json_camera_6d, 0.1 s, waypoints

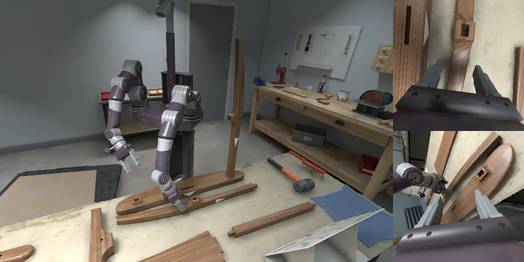R -337 193 1085, 56 81 -18, -72 58 39, 70. L -82 380 1066, 39 75 54, 34 42 -84, 68. Base. Camera 1588, 3 -90 -43
{"right": {"position": [-0.337, 0.193, 1.085], "rotation": [-0.416, 0.089, -0.905, -0.716, 0.581, 0.386], "gripper": 0.070}, "left": {"position": [-0.082, 0.380, 1.066], "rotation": [0.855, -0.510, 0.092, 0.342, 0.423, -0.839], "gripper": 0.068}, "base": [0.000, 0.000, 0.000]}

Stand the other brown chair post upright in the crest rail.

{"right": {"position": [-0.337, 0.192, 1.085], "rotation": [-0.419, 0.099, -0.903, -0.709, 0.585, 0.393], "gripper": 0.070}, "left": {"position": [-0.069, 0.406, 1.080], "rotation": [0.855, -0.509, 0.098, 0.345, 0.418, -0.841], "gripper": 0.068}, "base": [0.000, 0.000, -0.001]}
